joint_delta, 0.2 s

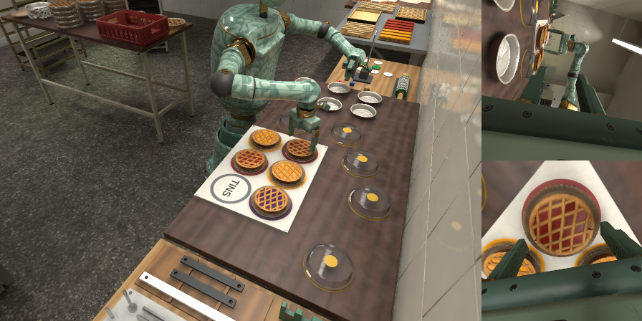R joints 129 74 -121 110 -115 99 -57, 458 -400 69, 2 1 -100, 87 -49 1, 110. L joints 78 56 -82 97 -21 58 -29, 512 114 139, 1 -100 0, -1 0 100, 46. Torso joints 244. Base. Camera 667 -1345 790, -33 67 -66, 89 45 0

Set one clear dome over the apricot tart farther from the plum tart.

R498498502500502497507500 L506500497500492497504500 B500500500
